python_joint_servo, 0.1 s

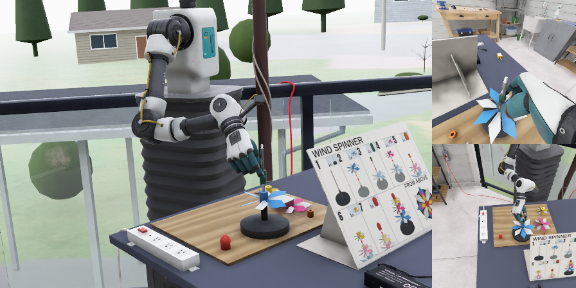R joints 1 30 104 -1 -69 89, 486 -441 169, 47 17 -87, 35 -94 0, 4, tips 16 34 124, 16 62 126, 7 44 67, -10 42 59, -22 40 54. Torso joints 448. Base. Camera 1102 -1669 595, -51 83 -24, 86 51 -6
arm.servo_j([0.024, 0.524, 1.816, -0.019, -1.213, 1.554])
arm.gripper.move(0.004)
arm.move_thumb(0.016, 0.034, 0.124)
arm.move_index(0.016, 0.062, 0.126)
arm.move_middle(0.007, 0.044, 0.067)
arm.move_ring(-0.010, 0.042, 0.059)
arm.move_little(-0.022, 0.040, 0.054)
torso.move(0.448)
base.move(0.000, 0.000, 0.000)

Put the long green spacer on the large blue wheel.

arm.servo_j([0.016, 0.495, 1.767, -0.050, -1.156, 1.555])
arm.gripper.move(0.000)
arm.move_thumb(0.016, 0.037, 0.123)
arm.move_index(0.016, 0.058, 0.124)
arm.move_middle(0.007, 0.044, 0.066)
arm.move_ring(-0.010, 0.042, 0.058)
arm.move_little(-0.021, 0.041, 0.054)
